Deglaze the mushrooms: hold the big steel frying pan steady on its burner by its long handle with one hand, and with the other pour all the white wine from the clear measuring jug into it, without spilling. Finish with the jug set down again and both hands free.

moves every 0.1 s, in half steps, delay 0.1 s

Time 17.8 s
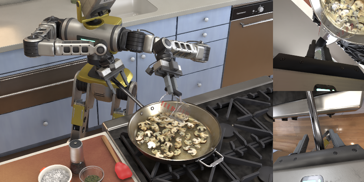C534 R483769648539591487422525442079e389718654 L538730581518552416573550546018e573734671

R483460504500500500516 L510502473527484520500
R474440509500498500500 L481484477524480520500
R466422511496496498500 L451466479521476519500
R461414511491490494500 L434462483518474519500
R460414509487482489500 L432466484517474520500
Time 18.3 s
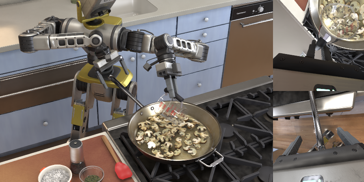C534 R477754650541590486424525440110e381710657 L533726574519573434553549570018e565722652

R451420507485478489500 L434474483516476523500e448446441
R444428508486480490500 L432478484516476523500
R449444507489484491500 L430482488515476524500
R461462503490486493500 L429488489513476525500
R478482501 L430494488513474525500
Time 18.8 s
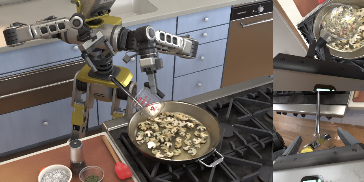C534 R463735652552583483438523425110e365710663 L514720570515586451523545586018e550710638

R494494502 L427496490511474526500
L424500493510476527500
L422504494509476526500
L419508493507476527500
L415512494505476528500
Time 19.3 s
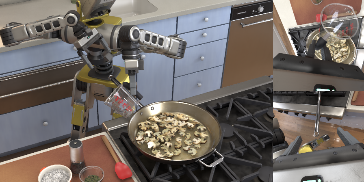C534 R462733652553583483440523423110e364710663 L494720568504593462491538592018e536706630

L413516495505476528500
L410518498504474529500
L407524497502474530500
L406528495501476529500e468508483
L402532493501476529500e467508484
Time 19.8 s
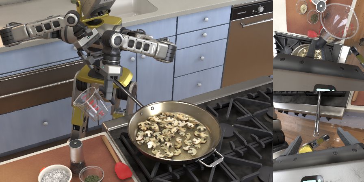C534 R462733652553583483440523423110e364709663 L469726566487593465460528588018e527708624

L399536493498476528500
L398542491496476530500
L400546490495476528500
L403550488494476526500
L405556487494476526500
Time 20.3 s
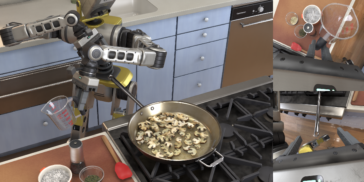C534 R462733652553583483440523423110e364709663 L444736564473587459438517577018e518712620

L411562485493478525500
L418568485492480523500
L428576485491480521500
L436584486491480521500
L449590487491484519500
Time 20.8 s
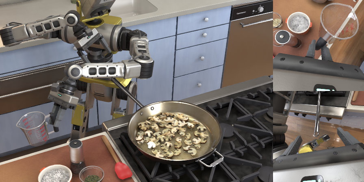C534 R462733652553583483440523423110e364709663 L419756560464576446420504559018e504724616

L464592487492488513500
L480578489
L491562494
L499544496
L502530499
